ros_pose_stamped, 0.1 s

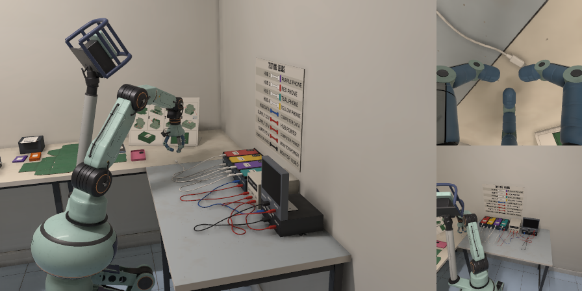R 371 406 64, 0 0 -100, -19 98 0, 27, tips 0 -21 132, 19 11 133, -19 11 132. Base. Camera 125 -1567 710, 22 93 -30, 97 -24 -2
pose: {position: {x: 0.3709, y: 0.4061, z: 0.0635}, orientation: {x: 0.094, y: -0.996, z: -0.001, w: 0.001}}
gripper: {position: 0.0273}
thumb: {thumb_x: 0.0000, thumb_y: -0.0215, thumb_z: 0.1323}
index: {index_x: 0.0189, index_y: 0.0107, index_z: 0.1325}
middle: {middle_x: -0.0190, middle_y: 0.0109, middle_z: 0.1325}
base: {forward: 0.0000, left: 0.0000, turn_left: 0.000}

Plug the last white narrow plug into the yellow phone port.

pose: {position: {x: 0.3712, y: 0.4059, z: 0.0635}, orientation: {x: 0.092, y: -0.996, z: -0.002, w: 0.002}}
gripper: {position: 0.0269}
thumb: {thumb_x: 0.0000, thumb_y: -0.0204, thumb_z: 0.1353}
index: {index_x: 0.0191, index_y: 0.0108, index_z: 0.1322}
middle: {middle_x: -0.0190, middle_y: 0.0110, middle_z: 0.1324}
